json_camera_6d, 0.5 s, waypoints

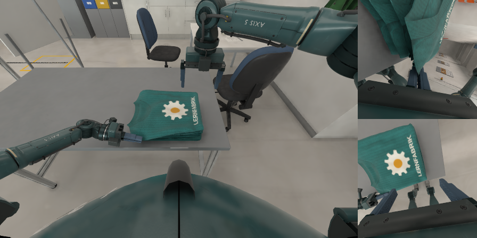R 75 -127 492, -2 64 77, 100 5 -2, 110. L -173 89 591, 93 24 27, 37 -61 -70, 4. Base. Head 0 49. Camera 1364, 0 -66 -75
{"right": {"position": [0.075, -0.127, 0.492], "rotation": [0.051, -0.765, 0.642, 0.999, 0.050, -0.019], "gripper": 0.110}, "left": {"position": [-0.173, 0.089, 0.591], "rotation": [0.005, -0.754, 0.657, 0.367, -0.609, -0.703], "gripper": 0.004}, "base": [0.000, 0.000, 0.000], "head": [0.001, 0.849]}

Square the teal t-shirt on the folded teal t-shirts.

{"right": {"position": [0.075, -0.127, 0.492], "rotation": [0.051, -0.765, 0.642, 0.999, 0.050, -0.019], "gripper": 0.110}, "left": {"position": [-0.173, 0.083, 0.585], "rotation": [0.004, -0.753, 0.658, 0.367, -0.610, -0.702], "gripper": 0.000}, "base": [0.000, 0.000, 0.000], "head": [0.000, 0.849]}
